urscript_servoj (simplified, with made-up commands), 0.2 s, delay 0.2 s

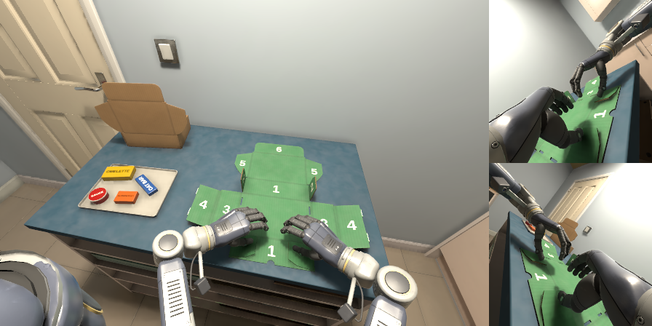R joints 64 -17 -42 109 65 -84 -82, 396 -57 902, 34 55 -77, 41 65 64, 45, tips 19 19 124, 21 79 125, 4 79 125, -12 80 122, -27 82 109. L joints 73 -30 -45 113 56 -85 -89, 391 44 902, 39 -51 -77, -47 61 -64, 44, tips 19 -20 124, 21 -79 126, 4 -79 125, -12 -80 122, -27 -82 109. Torso joints 601. Base. Head 12 45. Camera 110 17 1465, 69 15 -71, 21 -98 0
right: servoj([1.1117, -0.2958, -0.7261, 1.8959, 1.1352, -1.4638, -1.4377])
right: rq_move(136)
right: set_thumb([0.019, 0.019, 0.124])
right: set_index([0.021, 0.079, 0.125])
right: set_middle([0.004, 0.079, 0.125])
right: set_ring([-0.012, 0.080, 0.122])
right: set_little([-0.027, 0.082, 0.109])
left: servoj([1.2777, -0.5229, -0.7777, 1.9654, 0.9846, -1.4882, -1.5471])
left: rq_move(137)
left: set_thumb([0.019, -0.020, 0.124])
left: set_index([0.021, -0.079, 0.126])
left: set_middle([0.004, -0.079, 0.125])
left: set_ring([-0.012, -0.080, 0.122])
left: set_little([-0.027, -0.082, 0.109])
set_torso([0.601])
set_base([0.000, 0.000, 0.0000])
set_head([0.2105, 0.7835])

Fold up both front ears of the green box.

right: servoj([1.1091, -0.0771, -0.8154, 1.9884, 1.1851, -1.4579, -1.1595])
right: rq_move(119)
right: set_thumb([0.014, 0.012, 0.125])
right: set_little([-0.028, 0.082, 0.109])
left: servoj([1.3001, -0.4840, -0.7246, 2.1409, 1.0572, -1.6764, -1.4040])
left: rq_move(116)
left: set_thumb([0.014, -0.013, 0.124])
left: set_middle([0.004, -0.080, 0.126])
